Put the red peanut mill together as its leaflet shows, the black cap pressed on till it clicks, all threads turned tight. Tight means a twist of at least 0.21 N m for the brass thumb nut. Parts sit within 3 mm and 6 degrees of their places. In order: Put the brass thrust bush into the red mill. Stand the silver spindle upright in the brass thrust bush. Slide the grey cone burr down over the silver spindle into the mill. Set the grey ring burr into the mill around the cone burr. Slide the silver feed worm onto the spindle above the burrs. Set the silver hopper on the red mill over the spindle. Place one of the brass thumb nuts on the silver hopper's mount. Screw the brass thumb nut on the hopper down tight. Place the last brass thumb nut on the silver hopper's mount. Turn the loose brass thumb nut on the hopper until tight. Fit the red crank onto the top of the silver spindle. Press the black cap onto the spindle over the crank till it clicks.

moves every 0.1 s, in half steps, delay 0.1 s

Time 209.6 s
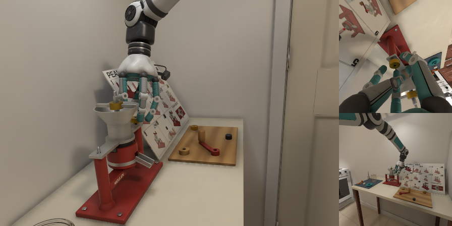C515 R474539400490594468486467407043t500526630i532490653m522530655r487522655l468490654e560435374

R500508503510442512500i508497498m505507498l492498499
R507504502510440512500i506498498m505507498l492498498
R504498505510442512500i503499498m505507498l492498498
R494496508509446513500i498500497m505507497l492497498
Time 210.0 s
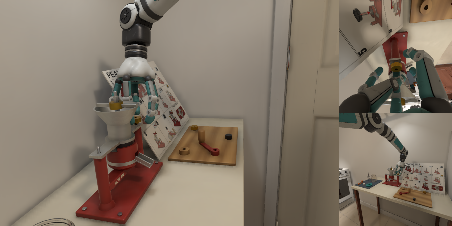C515 R474541401494596472530475408050t500526630i540487651m528538653r487522655l459487652e559438373

R483498520507466508500i496501497l492497497
R479498531i496501497m501501498l496498497
R492498536m498498498l499500497
R509498535m497497498l503501498
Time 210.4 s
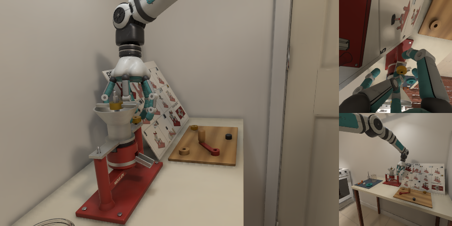C515 R470541406496597474550480416057t500526630i536488647m531543650r483527657l452484649e557445374

R527498525m497497497
R540498510500500500500m498497498l502501499
R545498490
R540498473
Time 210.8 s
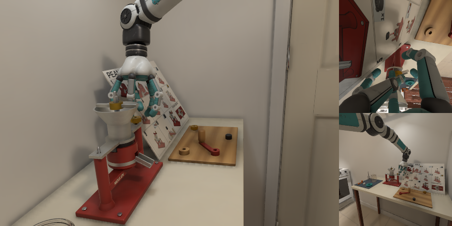C515 R475540410495597474550480416050t500526630i535488647m528538647r477513654l455485647e559444377

R525500462
R501500459
R479500470
R464498486
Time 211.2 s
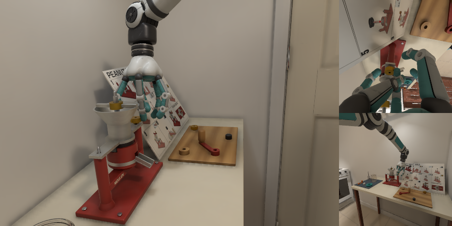C515 R478541404496597474550480416045t500527629i535488647m528538647r494517653l456486647e560435374

R458498507
R464498523
R486498533
R507496536
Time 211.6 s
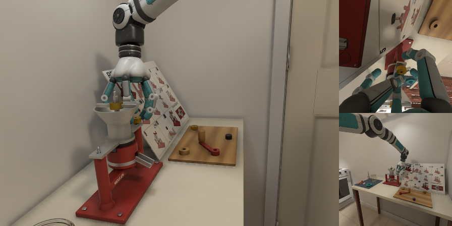C515 R470541406496597474551479416055t500526630i535488647m528538647r484530657l455486647e557446374

R527496525
R540498510
R545498490
R541498475
